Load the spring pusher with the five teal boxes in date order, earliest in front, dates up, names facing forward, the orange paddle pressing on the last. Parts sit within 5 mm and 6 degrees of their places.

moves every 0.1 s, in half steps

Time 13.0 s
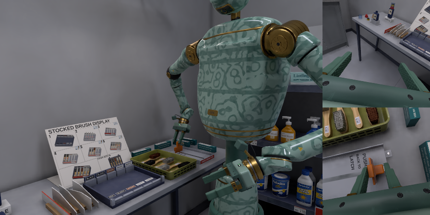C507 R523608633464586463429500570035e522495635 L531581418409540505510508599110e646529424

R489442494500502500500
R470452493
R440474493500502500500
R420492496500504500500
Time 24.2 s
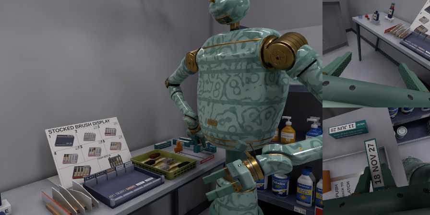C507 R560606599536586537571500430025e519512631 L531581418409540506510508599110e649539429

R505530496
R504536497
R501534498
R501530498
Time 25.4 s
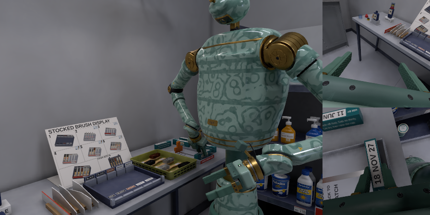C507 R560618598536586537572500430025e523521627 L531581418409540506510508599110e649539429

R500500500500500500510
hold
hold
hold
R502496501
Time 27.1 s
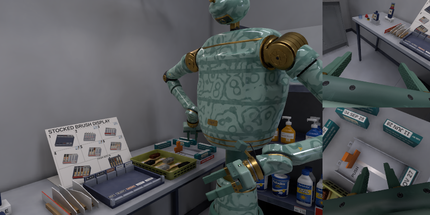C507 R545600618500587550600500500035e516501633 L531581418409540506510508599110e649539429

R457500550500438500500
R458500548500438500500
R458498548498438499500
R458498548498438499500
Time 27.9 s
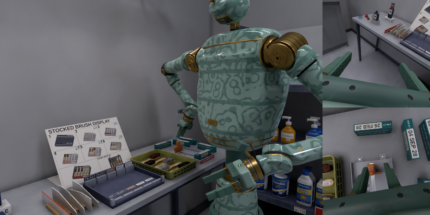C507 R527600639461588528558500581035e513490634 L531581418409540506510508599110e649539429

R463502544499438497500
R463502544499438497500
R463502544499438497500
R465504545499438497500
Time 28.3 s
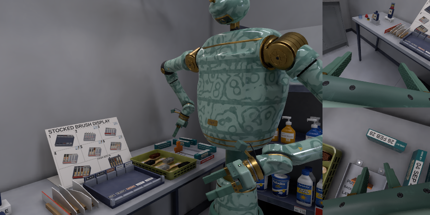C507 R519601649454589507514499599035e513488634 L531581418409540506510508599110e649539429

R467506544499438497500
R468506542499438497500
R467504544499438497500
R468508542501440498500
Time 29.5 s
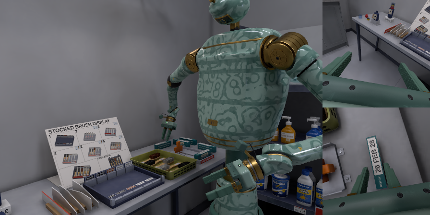C507 R504612665467590471434500575035e522508634 L531581418409540506510508599110e649539429

R498502499500500500515
R491516495
R487532491
R484540487
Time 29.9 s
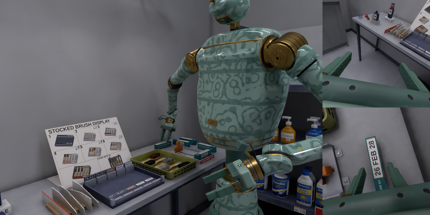C507 R502616664467590471434500575050e524512633 L531581418409540506510508599110e649539429

R484538487
R490522493
hold
hold
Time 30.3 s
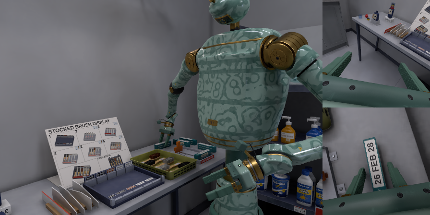C507 R500621662467590471434500575050e525518630 L531581418409540506510508599110e649539429

hold
R500500500500500500460
R500500500500500500460
R500500500500500500464
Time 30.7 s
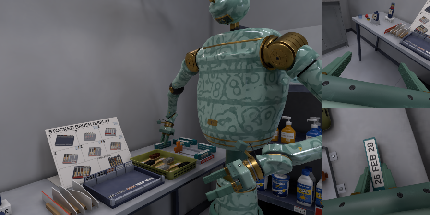C507 R500621662467590471434500575025e525518630 L531581418409540506510508599110e649539429

hold
R500482500
R502450501
R502424501
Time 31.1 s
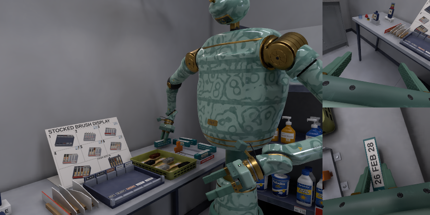C507 R500617663467590471434500575025e522511632 L531581418409540506510508599110e649539429

R503412499
R505416491500512500500
R516430479498532499500
R526454468498548499500
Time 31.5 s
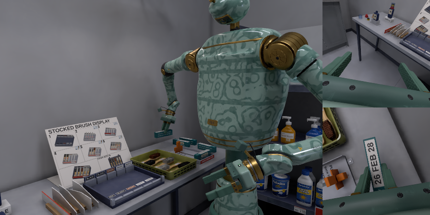C507 R502598660463590477447500585025e513489635 L531581418409540506510508599110e649539429

R530478464499558502500
R532494461499564502500
R536500462500566500500
R536500462500566500500
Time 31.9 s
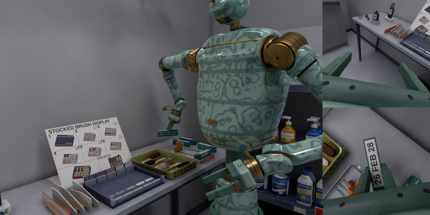C507 R510597651456590497493499600025e510482633 L531581418409540506510508599110e649539429

R536498463499566502500
R537498461499566502500
R539500462500564500500
R537502461500564500500
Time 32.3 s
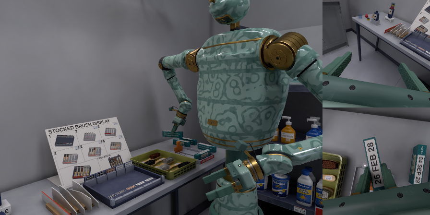C507 R518597643460590519542500591025e510481633 L531581418409540506510508599110e649539429

R539502462500566500500
R540500463500566500500
R541500461500566500500
R541500461500566500500
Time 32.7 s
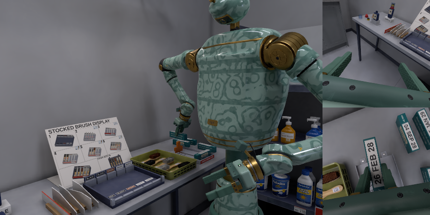C507 R527597634474590535580500559025e510484633 L531581418409540506510508599110e649539429

R541500461500566500500
R542502459500566500500
R541502456500566500500
R543502457502566501500
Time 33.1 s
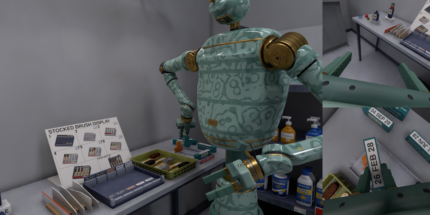C507 R536597625494590543599500513025e511488633 L531581418409540506510508599110e649539429

R544504456500564500500
R544504456500564500500
R543506453500566500500
R543508453500564500500
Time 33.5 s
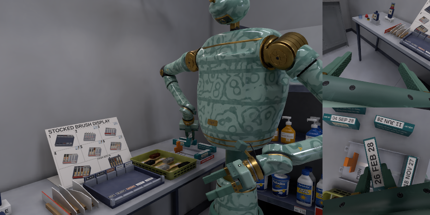C507 R545598614515590541593501464025e512494633 L531581418409540506510508599110e649539429

R540508455500562500500
R535508460498556499500
R527506467498544499500
R518504478500528500500
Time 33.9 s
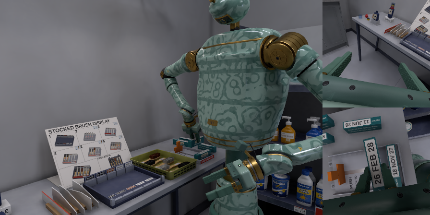C507 R552600607529590533575500434025e512498633 L531581418409540506510508599110e649539429

hold
hold
hold
hold
R501518498e496514495
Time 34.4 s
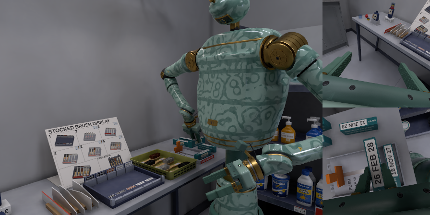C507 R553600606531590532572500430025e512498633 L531581418409540506510508599110e649539429

R501538498
R498548499
R500548500
R500544500
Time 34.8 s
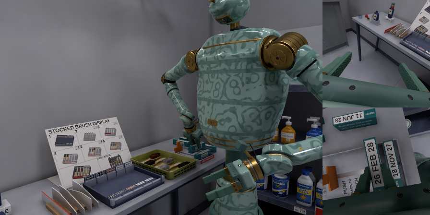C507 R553610605531590532572500430025e513506630 L531581418409540506510508599110e649539429

R501538498
R502530496
R506524494
R509516491
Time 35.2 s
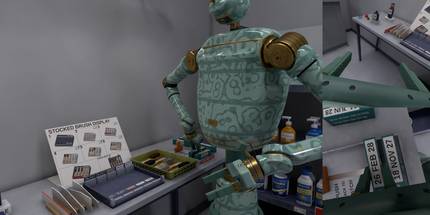C507 R553616605531590532572500430025e515512629 L531581418409540506510508599110e649539429

R513508489
R508502493
hold
R500500500
hold
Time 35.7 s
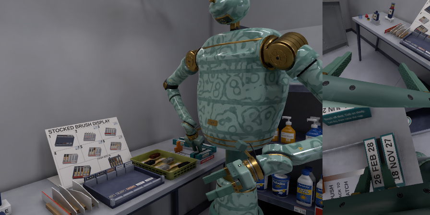C507 R555618603530590532572500430025e516514628 L531581418409540506510508599110e649539429

R500500500500500500510
hold
R500496500
R500472500
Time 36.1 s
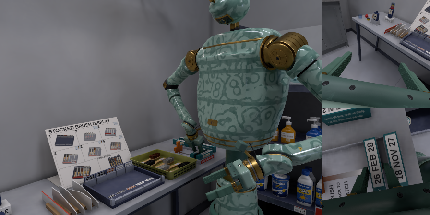C507 R555618603530590532572500430035e516514628 L531581418409540506510508599110e649539429

R502446501
R506438510500490500500
R514444521501476498500
R525462534501460498500
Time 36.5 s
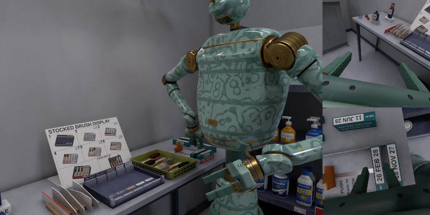C507 R556606605528590534577500437035e514506631 L531581418409540506510508599110e649539429

R531482544503448499500
R534492547503442499500
R534496547503438499500
R534498547503438499500
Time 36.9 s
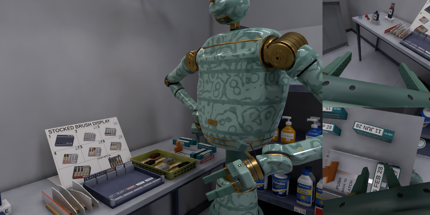C507 R563604615512589544597500474035e519509632 L531581418409540506510508599110e649539429

R534500547503438499500
R534500547502440501500
R535498546502440501500
R534498543502438501500
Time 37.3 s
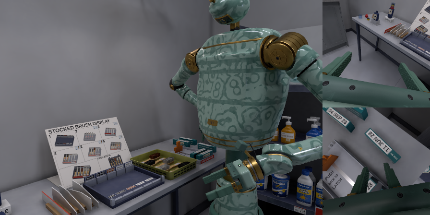C507 R571604625490588546598500521035e527513633 L531581418409540506510508599110e649539429

R534500543502438501500
R529510543502444501500e535528494
R521522541502452501500e530530491
R508536532502468501500e522528489
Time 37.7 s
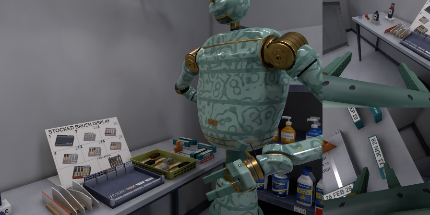C507 R577606635471588538580501560035e534519632 L531581418409540506510508599110e649539429

R498542524503484499500e511526488
R495528513
R498510504500500500500
hold
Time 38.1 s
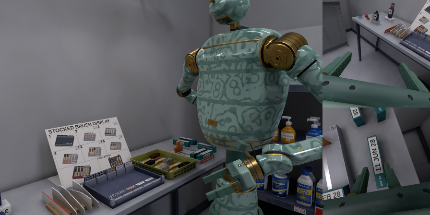C507 R577612638468587537576500565035e536523630 L531581418409540506510508599110e649539429

hold
R493516510500500500515
R485532519
R484538521
